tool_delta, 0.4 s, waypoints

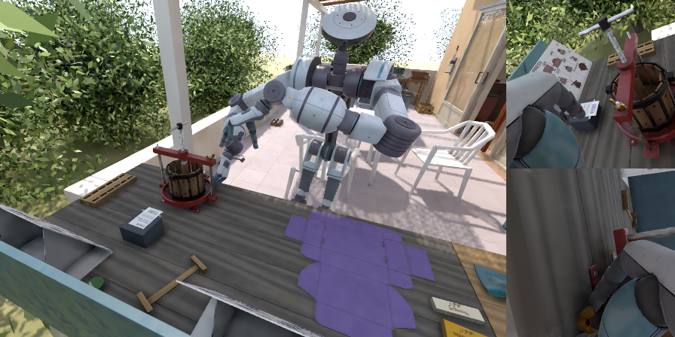R -205 723 1082, -64 77 -6, 8 0 -100, 18, tips 22 32 153, 23 85 155, 9 54 93. L -45 388 883, -8 100 -1, 98 8 16, 85, tips 22 14 152, 21 -129 153, 9 -55 93. Base. Camera 743, 2 49 87, 100 -4 0

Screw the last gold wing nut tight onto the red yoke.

R500500500500500500493t499505500i500496500m500500500 L500500500500500500501t500499500i500500500m500500500 B500500500
